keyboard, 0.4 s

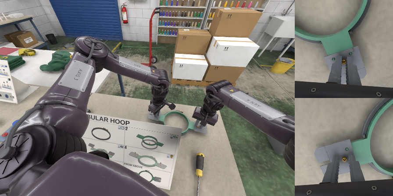R 299 593 346, 0 100 0, -88 -1 48, 18. L 58 593 422, 0 100 0, -67 0 -74, 8. Base. Head 34 46. Camera 630, 0 72 69, 100 0 0

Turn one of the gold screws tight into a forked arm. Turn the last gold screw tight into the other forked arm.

R> r1 s1 x5 L> z15
